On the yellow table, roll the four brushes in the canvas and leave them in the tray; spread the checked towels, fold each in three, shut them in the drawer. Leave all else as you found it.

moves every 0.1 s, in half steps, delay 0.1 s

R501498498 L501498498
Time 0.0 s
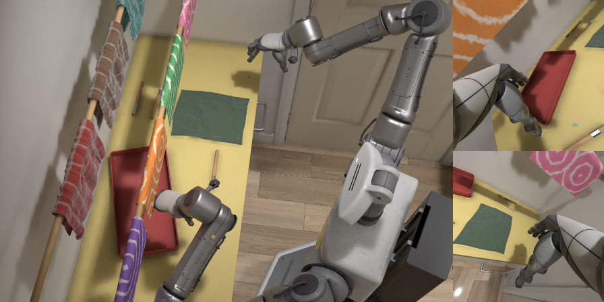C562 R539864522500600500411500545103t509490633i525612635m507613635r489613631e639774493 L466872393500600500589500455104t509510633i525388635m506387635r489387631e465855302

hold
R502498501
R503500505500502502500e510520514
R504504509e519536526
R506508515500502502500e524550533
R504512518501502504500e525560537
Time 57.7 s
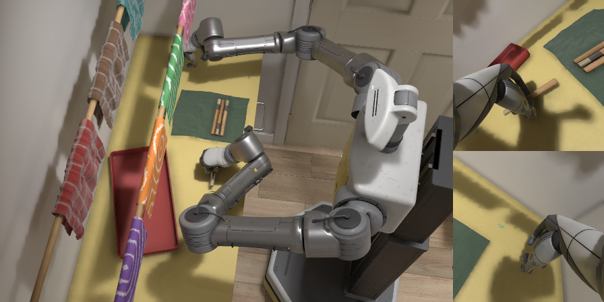C562 R464911556500600500402500521010t517531622i518570624m507547580r489544571e578866546 L495916451500600500599500489001t518461622i519435623m507452569r489454562e489842368

L504482524
L504482544e504488544
L505482565500502500500e509486562
L504482577e515494570
L504486579e519500570
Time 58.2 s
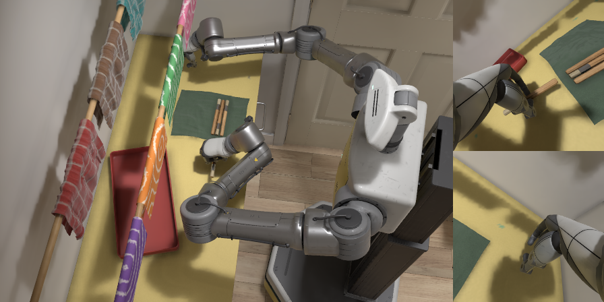C562 R464911556500600500402500521010t517531622i518570624m507547580r489544571e578866546 L495912460500600500599500488001t518461622i519435623m507452569r489454562e489839376

L506490575e521498569
L505494573500502502500e524502564
L505496571e526502564
L505498571502504501500e527502561
L505498571e531504560
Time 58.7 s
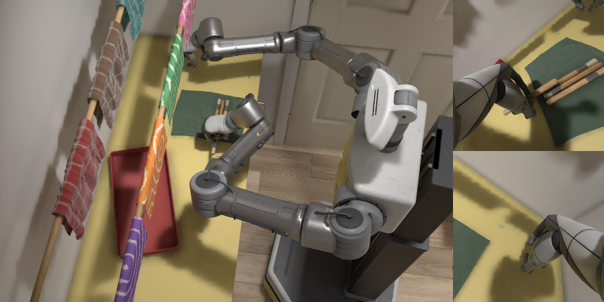C562 R464911556500600500402500521010t517531622i518570624m507547580r489544571e578866546 L496910480500600499599500487001t518461622i519435623m507452569r489454562e495839394

L506498568502502500500e532502558
L506498560e531500554
L506500550502502501500
L503502540
L504506532
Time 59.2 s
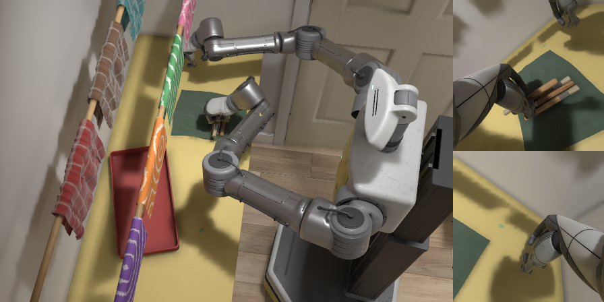C562 R464911556500600500402500521010t517531622i518570624m507547580r489544571e578866546 L497911497501600499599499485001t518461622i519435623m507452569r489454562e503839408

L504512526t500495498i500504499
L504512516
L502510508
L500504502500502500500t500496498i501505498
Lt500496499
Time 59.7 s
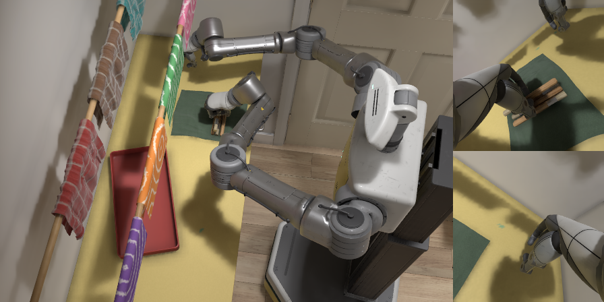C562 R464911556500600500402500521010t517531622i518570624m507547580r489544571e578866546 L498913504500600500599500485001t518461622i518435624m507452569r489454562e507841414

hold
L503498497t500496499
Lt500495498
Lt500495498
Lt500496498
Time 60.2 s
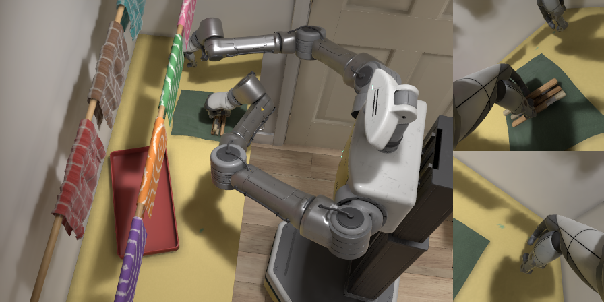C562 R464911556500600500402500521010t517531622i518570624m507547580r489544571e578866546 L498914504500600500599500484001t518461622i519435623m507452569r489454562e507841414

L501500498t500496499
L500502498t500496499
L500504498t500496499
L501506498t500495498
L501506496t500495498
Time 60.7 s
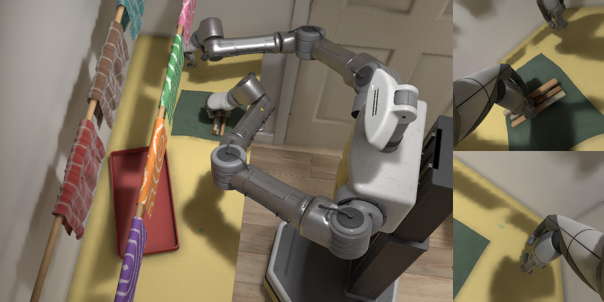C562 R464911556500600500402500521010t517531622i518570624m507547580r489544571e578866546 L498915504500600500599500484001t518461622i519435623m507452569r489454562e508842414

L499506496t500496499
L499506496t499496499
L501504498t499496499
Lt499495498
Lt499495498
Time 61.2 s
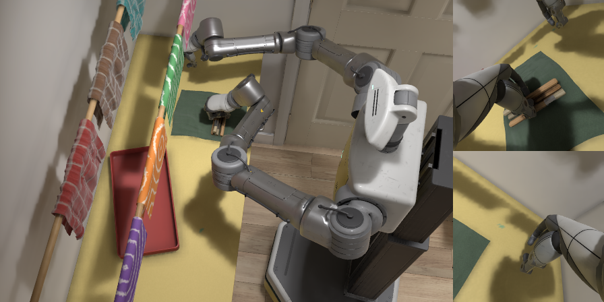C562 R464911556500600500402500521010t517531622i518570624m507547580r489544571e578866546 L498917504500600500599500484001t518461622i519435623m507452569r489454562e508843414

Lt499496499
Lt499496499
Lt499497499i500504499
Lt500499500i500501500
Lt500500499i500499500
